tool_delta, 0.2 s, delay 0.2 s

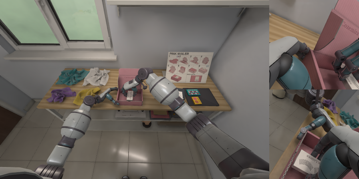R -40 676 510, 1 100 -1, -100 1 7, 44, tips 21 25 153, 30 89 154, 6 89 155. L -137 717 525, 89 46 0, 0 0 -100, 119, tips 21 20 147, 30 -136 150, 6 -130 154. Base. Head 1 50. Camera 1514, 0 77 64, 100 0 0

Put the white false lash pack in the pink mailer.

R497501546500499500485t501516497i500490498m500494498 L500500500500500500499t498491502i500512504m499507501 B500500500
